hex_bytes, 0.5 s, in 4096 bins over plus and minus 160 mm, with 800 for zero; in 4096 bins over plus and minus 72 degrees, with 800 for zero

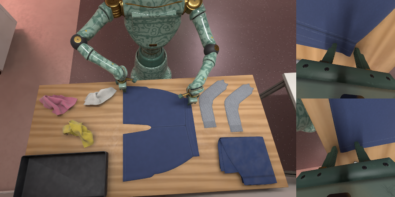R -174 1094 512, 0 100 -1, 6 -1 -100, 49. L 280 1093 412, 0 100 0, -7 0 100, 49. Base. Camera 1108, 0 93 36, 100 0 0

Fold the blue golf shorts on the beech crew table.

80180381B809803803AC57FA8007FD7FF7FA7FFAC9800800800
